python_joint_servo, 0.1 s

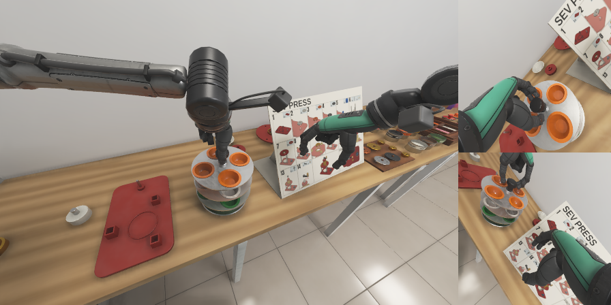R joints 102 82 -81 121 102 -64 -6, 446 -236 176, 0 0 -100, 70 72 0, 64, tips 15 8 125, 23 86 125, 6 86 126, -10 40 66, -22 39 59. L joints 125 31 -100 120 75 -84 93, 449 18 187, 1 1 -100, -100 -6 -1, 38, tips 15 -20 125, 24 -73 125, 7 -74 125, -10 -40 66, -22 -39 59. Torso joints 236. Base. Head 0 32. Camera 149 0 438, 77 0 -64, 0 -100 0
right.servo_j([1.786, 1.425, -1.416, 2.111, 1.772, -1.124, -0.111])
right.gripper.move(0.064)
right.move_thumb(0.015, 0.008, 0.125)
right.move_index(0.023, 0.086, 0.125)
right.move_middle(0.006, 0.086, 0.126)
right.move_ring(-0.010, 0.040, 0.066)
right.move_little(-0.022, 0.039, 0.059)
left.servo_j([2.174, 0.549, -1.738, 2.088, 1.305, -1.467, 1.620])
left.gripper.move(0.038)
left.move_thumb(0.015, -0.020, 0.125)
left.move_index(0.024, -0.073, 0.125)
left.move_middle(0.007, -0.074, 0.125)
left.move_ring(-0.010, -0.040, 0.066)
left.move_little(-0.022, -0.039, 0.059)
torso.move(0.236)
base.move(0.000, 0.000, 0.000)
head.move(-0.001, 0.560)

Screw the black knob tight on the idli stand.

right.servo_j([1.786, 1.425, -1.416, 2.111, 1.771, -1.124, -0.109])
right.gripper.move(0.063)
right.move_thumb(0.015, 0.007, 0.125)
right.move_little(-0.021, 0.039, 0.058)
left.servo_j([2.161, 0.582, -1.726, 2.093, 1.305, -1.420, 1.530])
left.gripper.move(0.029)
left.move_thumb(0.015, -0.025, 0.125)
left.move_index(0.024, -0.068, 0.125)
left.move_middle(0.007, -0.069, 0.125)
left.move_little(-0.021, -0.040, 0.059)
